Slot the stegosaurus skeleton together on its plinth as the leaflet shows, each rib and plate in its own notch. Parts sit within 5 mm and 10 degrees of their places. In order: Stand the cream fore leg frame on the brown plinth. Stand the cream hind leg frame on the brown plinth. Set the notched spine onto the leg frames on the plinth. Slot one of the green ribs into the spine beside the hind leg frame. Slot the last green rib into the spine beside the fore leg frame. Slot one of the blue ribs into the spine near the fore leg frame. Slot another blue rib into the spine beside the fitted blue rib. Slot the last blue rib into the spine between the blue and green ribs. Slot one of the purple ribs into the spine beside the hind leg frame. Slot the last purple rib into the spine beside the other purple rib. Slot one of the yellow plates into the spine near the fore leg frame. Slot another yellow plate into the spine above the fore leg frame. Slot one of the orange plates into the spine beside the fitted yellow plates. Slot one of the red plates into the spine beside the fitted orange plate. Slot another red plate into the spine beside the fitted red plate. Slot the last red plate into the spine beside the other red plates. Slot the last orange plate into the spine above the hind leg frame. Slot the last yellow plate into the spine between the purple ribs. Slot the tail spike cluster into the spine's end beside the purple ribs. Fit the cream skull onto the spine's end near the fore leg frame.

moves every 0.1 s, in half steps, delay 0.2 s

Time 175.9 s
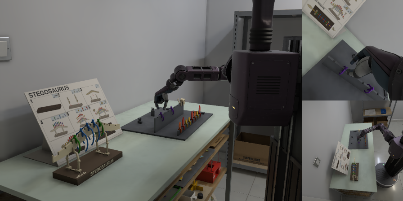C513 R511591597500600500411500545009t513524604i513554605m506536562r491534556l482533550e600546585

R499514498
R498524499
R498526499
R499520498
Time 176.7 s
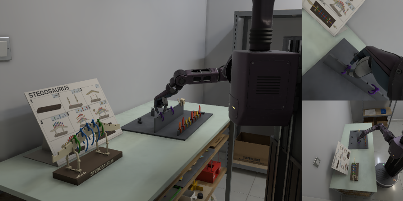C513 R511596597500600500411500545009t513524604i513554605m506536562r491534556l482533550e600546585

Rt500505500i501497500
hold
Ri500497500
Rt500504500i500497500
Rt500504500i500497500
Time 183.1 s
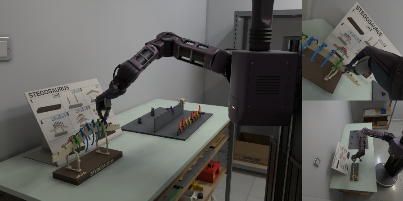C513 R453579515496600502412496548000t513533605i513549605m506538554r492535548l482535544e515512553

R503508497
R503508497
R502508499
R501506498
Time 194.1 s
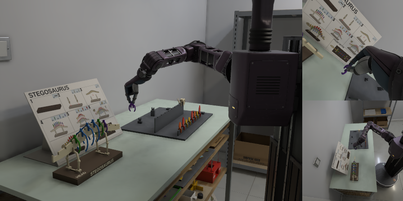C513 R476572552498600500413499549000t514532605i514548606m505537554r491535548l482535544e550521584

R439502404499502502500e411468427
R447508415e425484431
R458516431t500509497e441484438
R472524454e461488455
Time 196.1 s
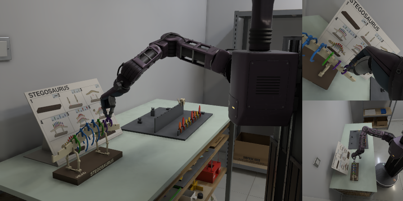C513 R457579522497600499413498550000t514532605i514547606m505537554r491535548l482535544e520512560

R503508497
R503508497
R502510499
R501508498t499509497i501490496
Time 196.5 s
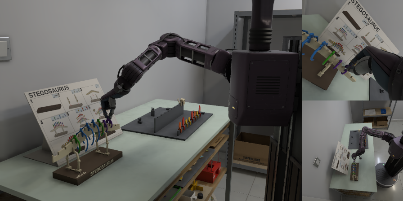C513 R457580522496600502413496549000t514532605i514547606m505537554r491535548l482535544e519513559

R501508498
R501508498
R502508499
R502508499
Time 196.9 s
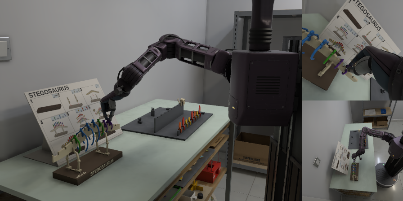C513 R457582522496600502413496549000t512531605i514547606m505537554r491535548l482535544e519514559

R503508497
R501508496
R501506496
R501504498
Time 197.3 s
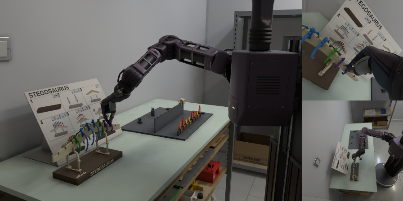C513 R457584522496600502413496549000t512531605i514547606m505537554r491535548l482535544e518515559

R502502499
hold
hold
Rt501505499i501495499
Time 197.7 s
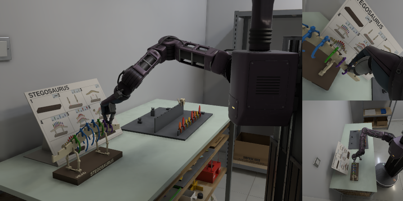C513 R457585522496600502413496549000t512531605i514547606m505537554r491535548l482535544e518516559

Rt500499500i500499500
Rt500498500i500502500
Rt500496500i500504500
Rt500494499i499507499m500500502r500500501l500500501
Rm500498503
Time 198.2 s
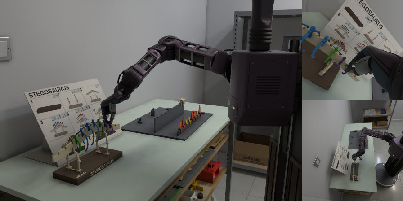C513 R457585522496600502413496549001t512529605i514548606m505537554r491535548l482535544e518516559

Rt500497500m500498504r500499505l501498505
Ri500501500m500499504
Rm500499503l500500503
R501494498m500500502r500500502l500500502
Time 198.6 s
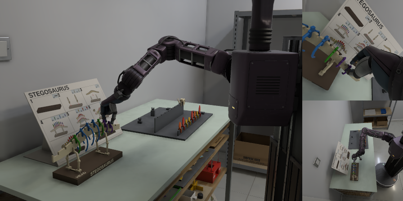C513 R457585522496600502413496549008t512524604i513554605m505536557r491535550l482534545e518516559

R501482498m500500502r500500502
R502466499
R503454497
R502450499m500501501r500499501e512468502
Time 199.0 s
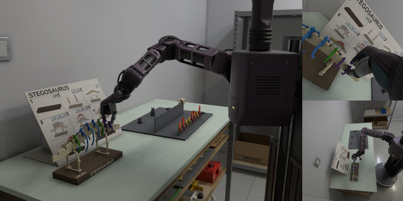C513 R457584522496600502413496549008t512524605i513555605m505535560r492534554l482533549e518515559

R501458498m500501501
R501472496m500501501
Rm500501501
R501496498
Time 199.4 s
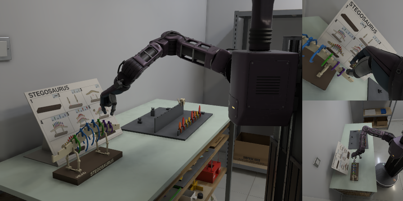C513 R457575522496600502413495549009t512524605i513554605m505536561r492534555l482533550e520510559

hold
hold
R502498499
hold
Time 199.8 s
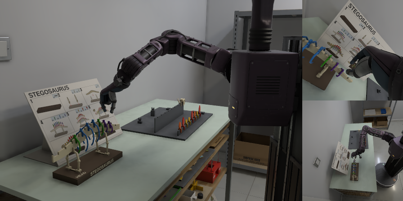C513 R457574522496600502413496549009t512524605i513554605m505537562r492533555l482533550e521509559

Rt500497500i500505501m500500503
Rt500486501i501516502m499502517
Rt500474500i503526501m498523537
Rt501470498i506528498m498541539
Rt501477497i505520497m501549525
Ri504510498m502531507
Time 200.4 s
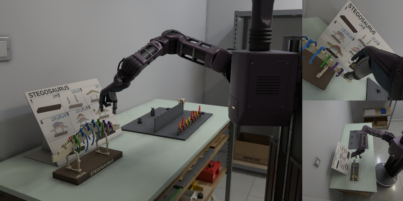C513 R457574522496600502413496549052t512502606i516579607m503554598r492533555l482533550e521509559

Rt500495499m502517500
hold
Rm500504500
hold
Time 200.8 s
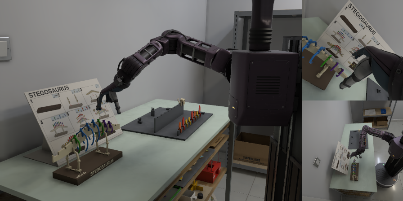C513 R457574522496600502413496549081t513489603i520587605m505588605r492533555l482533550e521509559

Rt500511502i500490501m500489500
R503500503t500512502i500488501
R510502514t500513501i500489500m500489500
R519504533t500510500i500492499m500489500
R531508555t500509499i500491499m500488499
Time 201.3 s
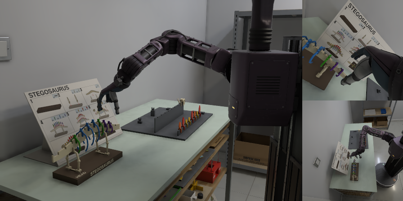C513 R457574523496600502413496549064t513501605i519576606m505579605r492533555l482533550e521510560

R545512579501500498500t500510500i500489500m500488500
R556514592t500510500i500488500m500488500
R563516595499498498500t500511500i500488500m500488500e592524574
R569518590t500510500i500489500m500489500e599528568
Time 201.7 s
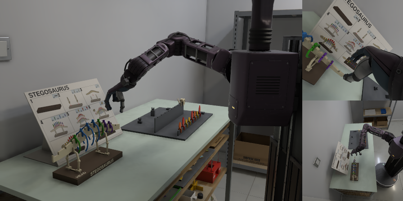C513 R465576537497600502413496549039t513512605i520564605m505564605r492533555l482533550e532513572

R572518585t500510500i500495500m500495500e606542564
R577518582t500504500i500496500m500496500e614558558
R580518581501500498500t500504500e621570549
R583518578t500504499i500497499m500496499r500500499
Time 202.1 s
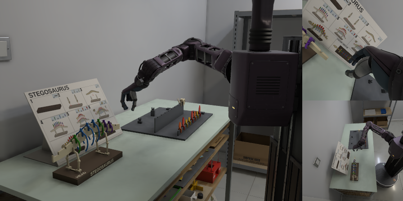C513 R477579553497600501412497548020t513522605i520554605m505555605r492533555l482533550e547518582

R587518577501500498500t500502500i501500500m500499500r500501500
R589518571499498498500
R591518565i500501500m500501500r500500501
R594520562m500501500e627552482
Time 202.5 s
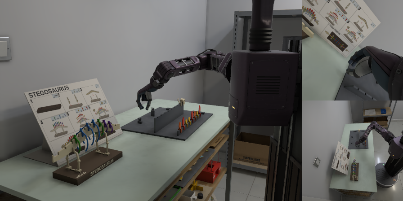C513 R496583571498600501412498547015t513525605i520553605m505552605r492534555l482533550e578535590

R595520560
R597522559501500498500
R598522555
R599524551e606524449
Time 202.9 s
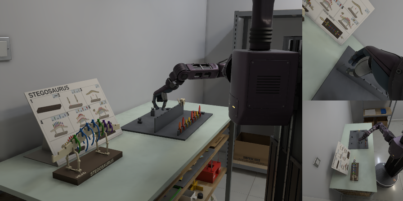C513 R512587581498600501412498547015t513525605i520553605m505553605r492534556l482533550e596542587

R601526547499500498500e599518444
R594528541e586512445
R581528535e567504451
R561530525
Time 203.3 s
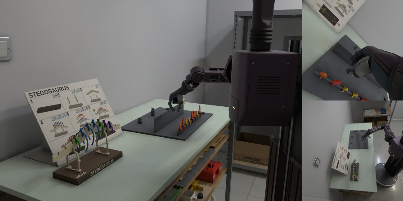C513 R534593593500600500412500547015t513525605i520553605m505553605r492534556l482533550e622548574

R539532516501498498500
R519530508
R506524502
R501516498
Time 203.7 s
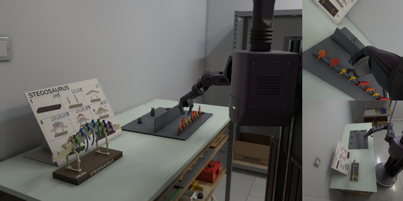C513 R543598597500600500411500546015t513525605i520553605m505553605r492534556l482533550e628548569

R499510498
hold
hold
hold
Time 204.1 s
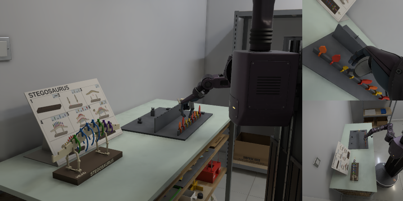C513 R544601597500600500411500546015t513525605i520553605m505553605r492534556l482533550e629548569

hold
hold
R494500498
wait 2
R497500497
hold
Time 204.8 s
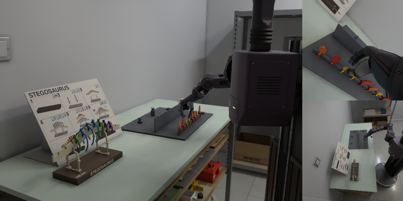C513 R543601597500600500411500546015t513525605i520553605m505553605r492534556l482533550e628548569

hold
R499504498
R499508498
R499518498
R499526498e499518496
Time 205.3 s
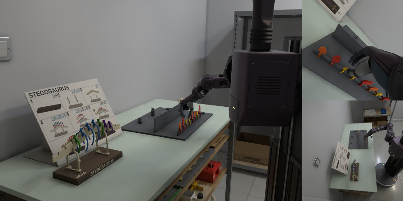C513 R543602597500600500411500546015t513525605i520553605m505553605r492534556l482533550e628549569

R499526498e499518496
R499520498
R499512498
R498506499
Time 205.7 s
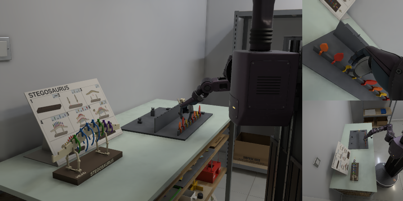C513 R543606597500600500411500546015t513525605i520553605m505553605r492534556l482533550e628551568

hold
hold
hold
Rt500506499i500496500m500495500
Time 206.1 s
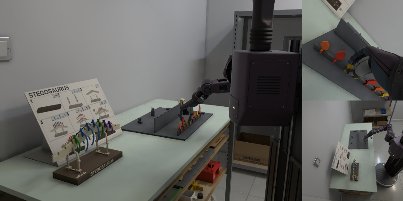C513 R543607597500600500411500546015t513525605i520553605m505553605r492534556l482533550e627552569

hold
Rt500506500m500495500
Rt500504500i500496500m500495500
Rt500503500i500496500m500495500
Rt500504500i500496500m500495500
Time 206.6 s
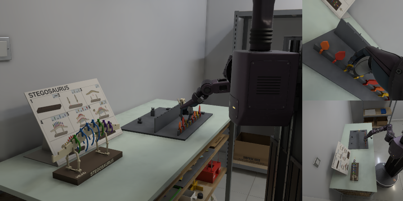C513 R543607597500600500411500546004t513531605i520549605m505547605r492534556l482533550e627552569

Rt499500500i500497500m500500499
Rt500505498i500499499m500498498r500500499
Rt501510496i499497498m499496497r500500497l500500498
Ri499498499l501500498
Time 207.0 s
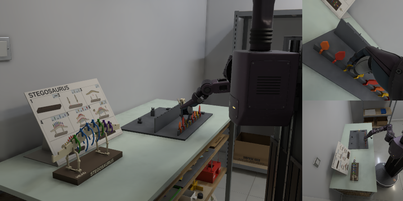C513 R543607597500600500411500546002t513531605i520546606m506546605r492534556l482533550e627552569

Ri499497499
Rr500500498l501501498
Rr500500498
Rr500500498l500500498
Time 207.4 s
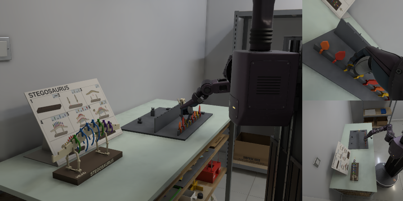C513 R543607597500600500411500546001t513533604i520547605m505546605r492534553l483533547e627552569

hold
R499498498r500500498l500500498
R499494498
R499486498
R497466497r500501498l500501499
R489446495
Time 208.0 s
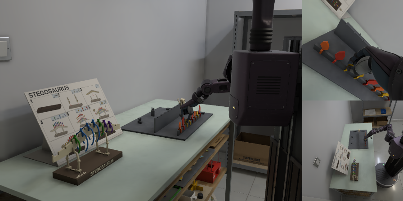C513 R543607597500600500411500546001t513533604i520547605m505546605r492533550l482534545e628551568

R467434486
R439434475e460490536
R413442463i499496498r500501499l500501499e435498549
R399452455500498500500
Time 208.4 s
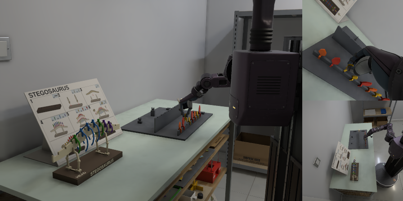C513 R540596595500600500411500546001t513533604i520547605m505545605r492534548l482534544e624547572

R392460448
R393466446499498502500
R396468443499498502500
R397470441
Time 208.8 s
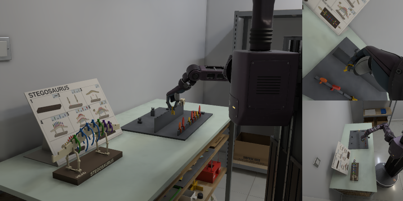C513 R520587587500600500411500545000t513533604i519547605m505545605r492535547l482535543e606544583

R398472437500498500500
R398474436500496500500
R401476432t500508498r499501499
R405476429501498502500
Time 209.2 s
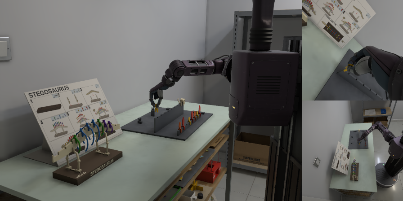C513 R502582577500600500410500544000t513533604i519547605m505545605r492535547l482535543e588537589

R406476425501498502500e378452482
R407476421499498502500
R409476420499498502500
R414480417499496502500
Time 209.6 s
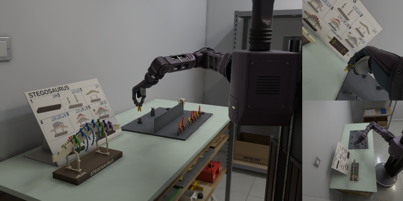C513 R483578563500600500409500542001t512533604i519547605m505545605r491536547l482535543e563528588

R417480414
R420480411e402468439
R424480406499498502500
R427480403
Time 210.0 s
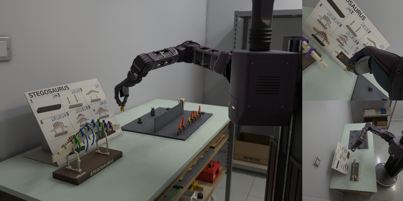C513 R464573545499600499409500541000t512533605i519547605m505545605r491536547l482535543e536519576

R434484400499496502500
R437484399
R440486396499496502500e434488415
R445486393
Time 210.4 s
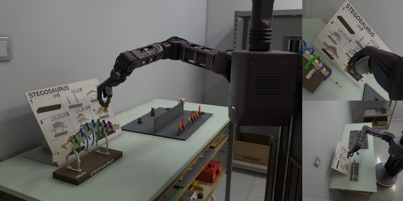C513 R449570526499600499408499539000t512533605i519547605m505545605r491536547l482535543e520516561

R450490391e443486399
R453492385499498502500e451486393
R458494385501496502500e458492391
R462498384e466506391
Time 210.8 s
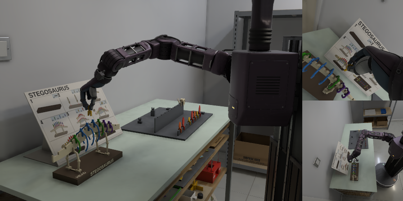C513 R439568508499600499407499538000t512533605i519547605m505545605r491536547l482535543e511515547

R469506384499498502500e471518391
R474514387499498502500
R480528400
R487540421499498502500
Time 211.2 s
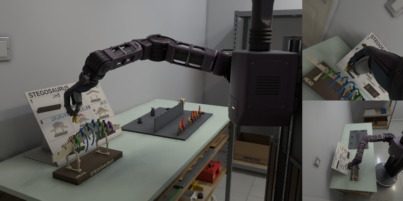C513 R431568483499600499407499536000t512533605i519547605m505545605r491536547l482535543e502516519

R492548451499498502500
R496544478
R500536494
R502522499
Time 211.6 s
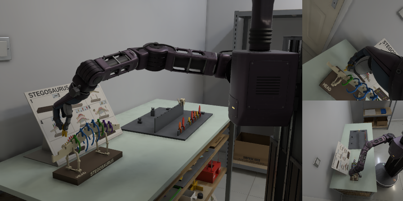C513 R428575470498600499406499535001t512533605i519547605m505545605r491536547l482535543e501522509

R502512499
R502506499t500508497i500496499m500496499
hold
hold
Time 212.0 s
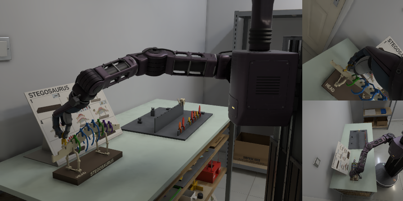C513 R428581469498600499406498535001t512533605i519547605m505545605r491536547l482535543e501526507

hold
hold
hold
R504498499
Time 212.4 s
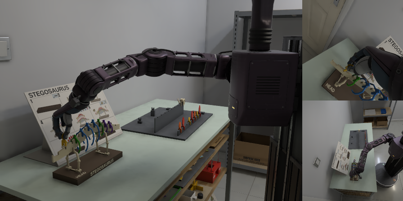C513 R428581469498600499406498535001t512533604i520546605m505546606r491536547l482535543e501526508

R506498500
hold
hold
hold
hold
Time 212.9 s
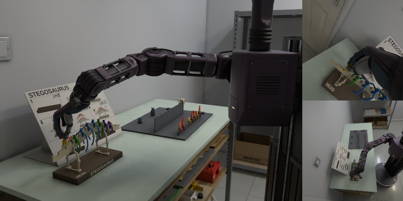C513 R428581469498600499406498535001t512533604i520546605m505546606r491536547l482535543e501526508

R501500498504506499500
R501504498508512500500e501522477
R501508498506512500500
R502510499
R502508501e497518497
R502508499502500501500
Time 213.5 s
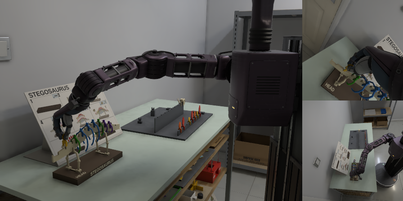C513 R428582469498600502409497540001t512533604i520546605m505546606r491536547l482535543e501529505

R502508499
R501508498
R502510499
R502510499
